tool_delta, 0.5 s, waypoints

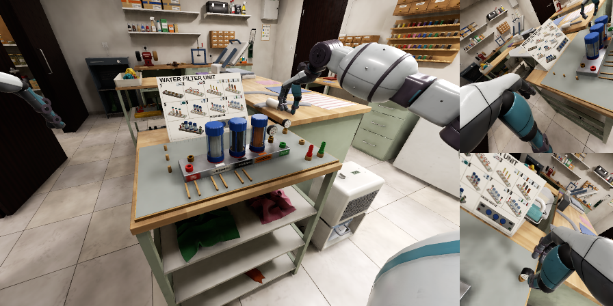R 271 249 800, 0 100 -1, -39 1 92, 40, tips 21 28 153, 34 88 155, 9 88 155. L -444 164 343, 1 100 1, -14 1 -99, 119, tips 21 14 152, 30 -130 154, 6 -130 154. Camera 389, 0 52 85, 100 0 0

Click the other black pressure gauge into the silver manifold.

R495504522499500500501t500500500i500500500m500499500 L500500500
